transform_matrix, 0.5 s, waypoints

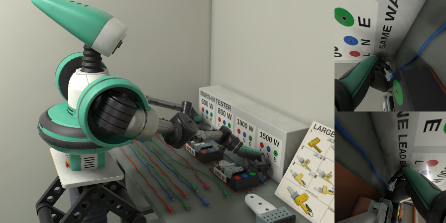R 619 -113 813, -11 -72 -69, 98 -17 3, 7, tips 16 32 124, 15 65 125, 6 44 74, -10 40 66, -21 40 60. L 618 477 813, -8 63 -77, -98 -19 -5, 12, tips 13 -27 124, 15 -65 125, 6 -44 74, -10 -40 66, -21 -39 59. Base. Camera -221 -1143 1559, 38 86 -34, 91 -41 -2
right matrix: 0.140 0.984 -0.106 0.619 0.672 -0.173 -0.720 -0.113 -0.728 0.029 -0.685 0.813; gripper: 0.007; thumb: 0.016 0.032 0.124; index: 0.015 0.065 0.125; middle: 0.006 0.044 0.074; ring: -0.010 0.040 0.066; little: -0.021 0.040 0.060
left matrix: 0.180 -0.980 -0.080 0.618 -0.753 -0.190 0.630 0.477 -0.632 -0.053 -0.773 0.813; gripper: 0.012; thumb: 0.013 -0.027 0.124; index: 0.015 -0.065 0.125; middle: 0.006 -0.044 0.074; ring: -0.010 -0.040 0.066; little: -0.021 -0.039 0.059
base: 0.000 0.000 0.000

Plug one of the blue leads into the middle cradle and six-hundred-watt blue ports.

right matrix: 0.151 0.984 -0.098 0.619 0.685 -0.176 -0.707 -0.114 -0.713 0.040 -0.700 0.807; thumb: 0.027 0.032 0.123; index: 0.015 0.066 0.125; middle: 0.006 0.043 0.075
left matrix: 0.179 -0.981 -0.080 0.620 -0.753 -0.189 0.630 0.476 -0.633 -0.052 -0.773 0.809; gripper: 0.009; thumb: 0.016 -0.028 0.124; index: 0.015 -0.066 0.125; ring: -0.010 -0.040 0.065; little: -0.021 -0.040 0.059
base: 0.000 -0.001 -0.001
